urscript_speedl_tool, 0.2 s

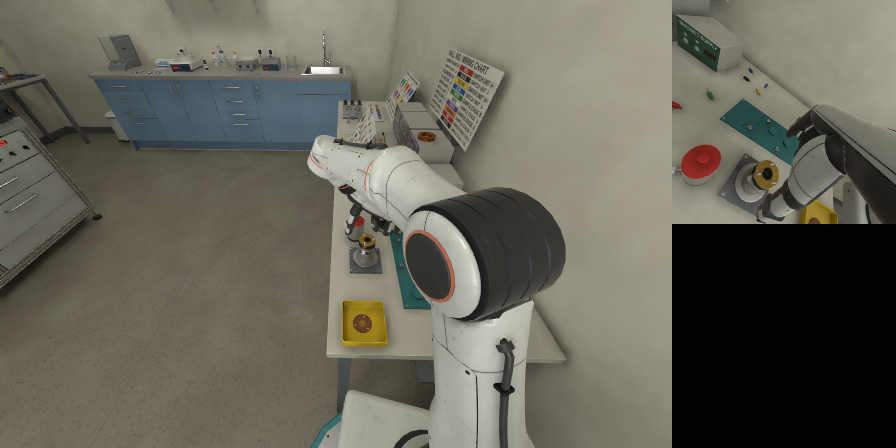R 118 527 542, 0 100 1, 100 0 -2, 92, tips 21 -11 176, 21 143 178, 9 62 105, -14 57 94, -30 55 84. Camera 682, 0 68 73, 100 0 0

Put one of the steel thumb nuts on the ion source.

speedl(in_tool([-0.034, 0.106, -0.002, 0.00, 0.00, 0.00]), a=5)
rq_move(119)
set_thumb([0.000, 0.033, -0.002])
set_index([0.000, -0.039, -0.001])
set_middle([0.000, 0.000, 0.000])
set_ring([0.000, 0.000, 0.000])
set_little([0.000, 0.000, 0.000])
